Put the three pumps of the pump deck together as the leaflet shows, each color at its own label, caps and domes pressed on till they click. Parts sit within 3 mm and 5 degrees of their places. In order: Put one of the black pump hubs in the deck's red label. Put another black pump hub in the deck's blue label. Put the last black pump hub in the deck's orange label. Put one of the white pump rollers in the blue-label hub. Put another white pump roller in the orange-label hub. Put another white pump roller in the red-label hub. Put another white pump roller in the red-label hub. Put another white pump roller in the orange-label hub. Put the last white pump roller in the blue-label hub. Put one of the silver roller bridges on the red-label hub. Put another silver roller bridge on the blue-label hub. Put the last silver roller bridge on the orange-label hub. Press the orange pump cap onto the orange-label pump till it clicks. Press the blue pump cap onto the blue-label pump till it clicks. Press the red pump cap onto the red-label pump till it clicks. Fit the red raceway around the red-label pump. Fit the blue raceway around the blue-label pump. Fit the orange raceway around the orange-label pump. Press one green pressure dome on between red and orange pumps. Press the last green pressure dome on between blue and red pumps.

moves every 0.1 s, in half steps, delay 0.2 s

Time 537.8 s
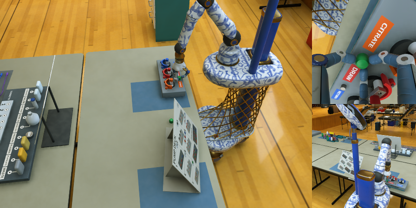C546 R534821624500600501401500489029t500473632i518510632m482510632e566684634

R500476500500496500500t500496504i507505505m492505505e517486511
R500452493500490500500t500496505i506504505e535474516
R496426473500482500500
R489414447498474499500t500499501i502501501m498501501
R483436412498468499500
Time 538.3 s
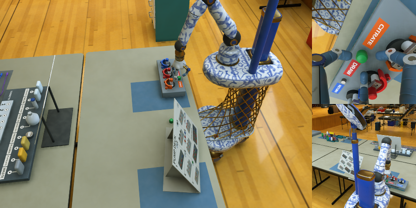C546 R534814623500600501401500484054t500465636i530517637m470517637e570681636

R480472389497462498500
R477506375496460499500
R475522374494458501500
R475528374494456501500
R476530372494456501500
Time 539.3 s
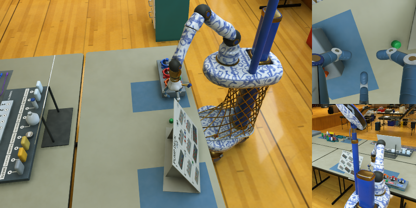C546 R523813564501600496436498423056t500465637i531518637m469518637e560693616

R481546397495470504500
R487550432496478502500
R492548468496488502500
R497532491498494503500
hold
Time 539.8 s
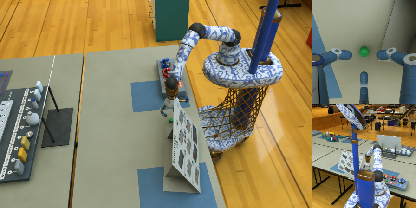C546 R518824539502600494458495409056t500465637i531518637m469518637e553713600

hold
hold
hold
hold
R499518502t500507496i495497495m505497495
R499538502t500512496i490494495m510494495
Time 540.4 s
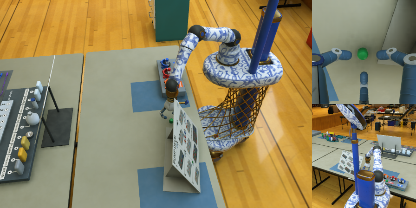C546 R518826539500600493460494409056t500465637i531518637m469518637e552716599

R500542500t500511497i490494497m510494497
R500532500i492495499m508495499
R500522500t500502500i493496500m507496500
R500514500t500501500
R500506500t500506500i495497500m505497500
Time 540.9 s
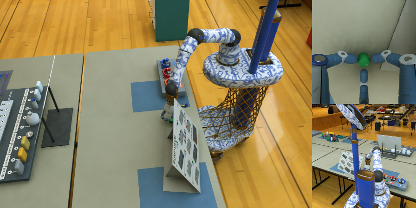C546 R518834539501600493460494409032t500477633i521512633m479512633e551720597

Rt500505499i499500499m501500499
Rt500501498i496498497m504498497
Rt500505495i489494492m511494492
Rt500509493i484490488m516490488
Rt500511494i484491489m516491489
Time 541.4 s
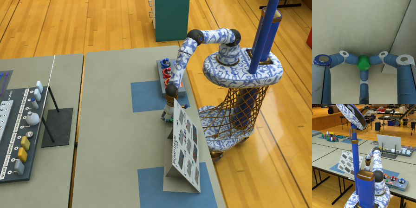C546 R518836539501600493460494409023t500479632i516510632m484510632e551722597

hold
R502496501
R502478504500504500500
R507456512500508500500
R521440538501514498500
R534438568501520498500
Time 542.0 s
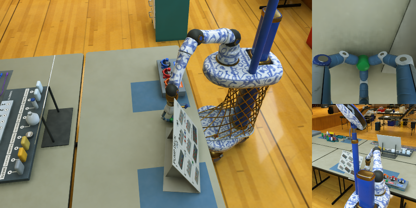C546 R518834539500600493459494409022t500479632i516509632m484509632e551720597

R547454596501524498500e527412561
R553472609501526498500
R556482615502530497500
R555482617502532497500
R551482619502534497500
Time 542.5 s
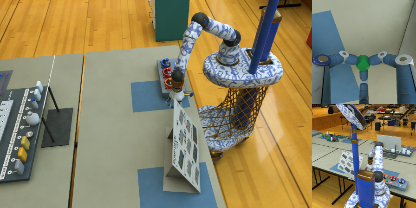C546 R527822558499600493443493418022t500479632i516509632m484509632e558700609

R541484623504534498500
R530484625504534498500
R519482627504536498500
R510482631502536497500
R501482630502534497500
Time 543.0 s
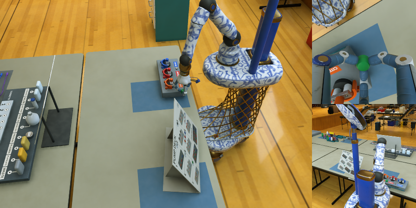C546 R539817593498600494419495441022t500479632i516509632m484509632e570682627

R491484628504534498500
R482484629504534498500
R476482628503530499500
R473484628503528499500
R474496619503526499500
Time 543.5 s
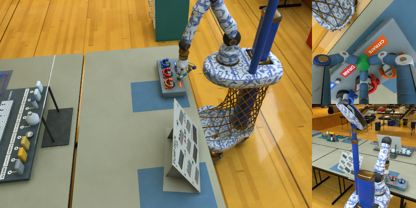C546 R538812623498600496406497466022t500479632i516509632m484509632e575678641

R476510606503522499500
R486528569503516499500
R494538532503510499500
R497528508
R499510502502502501500
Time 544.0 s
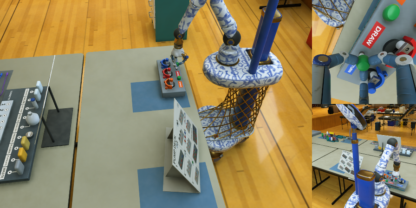C546 R532813651498600497401497487022t500479632i516509632m484509632e574680653

hold
hold
R501504496502500501500
R499508494503500502500
R499512494
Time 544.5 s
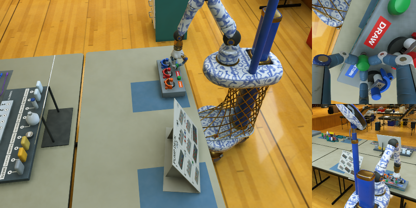C546 R532817652497600498401497489022t500479632i516509632m484509632e570682653

R499516497
R500518500
R500518500
R500518500
R500518500
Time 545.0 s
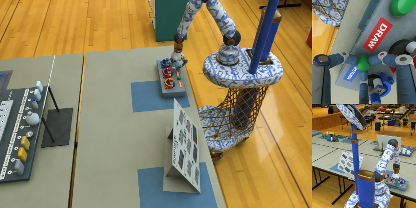C546 R531820651497600500401497489022t500479632i516509632m484509632e567684652

R500518500t500511493i485492491m516493490
R500518500t500510494i485492490m515492490
hold
R500514500
R500502500
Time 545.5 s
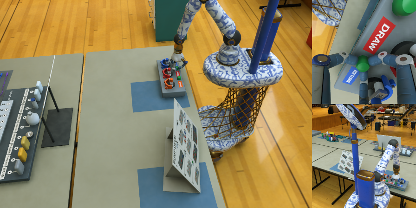C546 R532822651496600500401496489022t500479630i516509630m484509631e566685652

R500490500
R500490500
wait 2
Rt500506497i492495495m508496495
R500496500t500500499i499500500m501500500
R500498500t500499500i501500500m499500500
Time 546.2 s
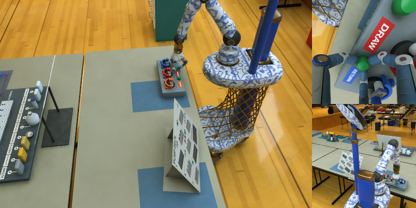C546 R531822651496600500401496489023t500478632i516509632m484508632e567684652

Rt500499499i501501499m499501499
Rt500498499i501501499m499501499
Rt500498499i502502499m498501499
Rt500492500i508505500m492505500
Rt500494501i508505501
Rt500497501
R501486498t500496503i507504504m494504504
R501456498t500493507i510506510m490506510
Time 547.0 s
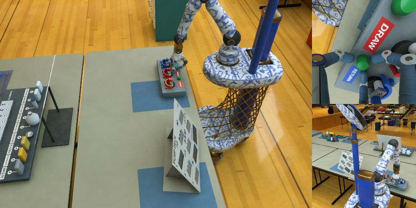C546 R531821651496600500401496489040t500470632i523513632m476513632e567684652

R502434501500488500500t500487513i513508513m488507513
R501428503500466500500t500487511i511507510m488507510
R499436502500446500500
R500448500500436500500
R500458500500434500500
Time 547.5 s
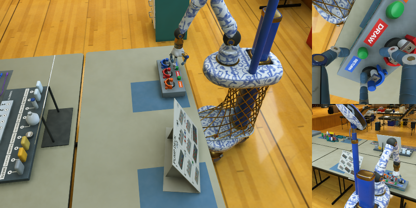C546 R532810651496600499402496479073t500457645i539523645m461522645e577678652

R500460500501432498500t500499500
R500458500501432498500t500499500
R499458502500434500500
R500462500498444499500
R500468500498458499500
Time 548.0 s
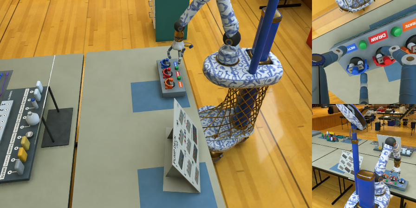C546 R532798651497600498432497427080t500453647i541524647m458524647e587674654

R498478499500474500500
hold
R500498500
hold
hold
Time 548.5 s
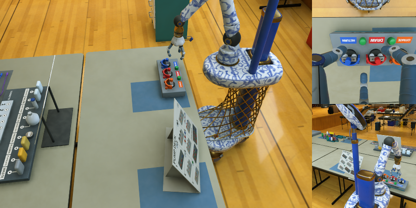C546 R532791651498600497460497409080t500452647i541524647m458524647e592672654

hold
hold
hold
hold
hold
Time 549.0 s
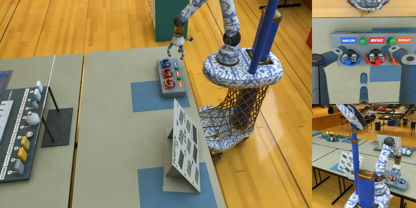C546 R532791651498600497459497409080t500452647i541524647m458524647e592672654

hold
hold
hold
hold
hold
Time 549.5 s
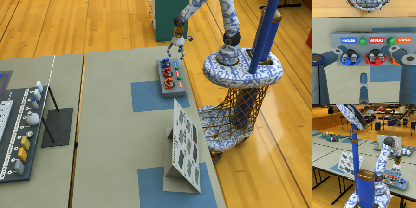C546 R532791651498600497459497409080t500452647i541524647m458524647e592672654

done
